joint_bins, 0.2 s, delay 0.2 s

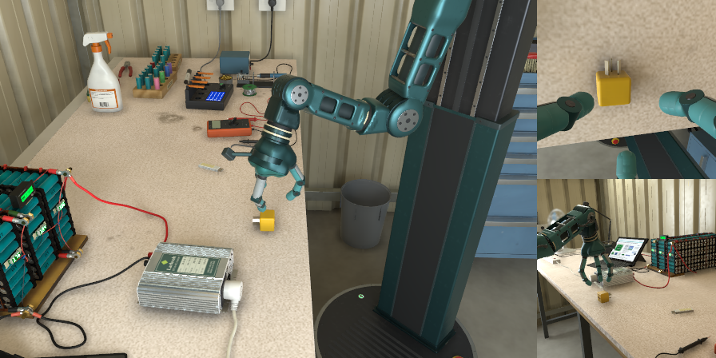R joints 25 7 108 14 -89 140, 412 -158 92, -15 -17 -97, -95 -26 19, 63, tips 0 -40 153, 35 20 152, -35 20 152. Torso joints 801. Camera 1026 478 687, -58 -61 -53, -73 69 0

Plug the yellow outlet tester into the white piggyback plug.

128 127 129 128 128 128 111 128 128 128 128 128 128 128 128 128 128
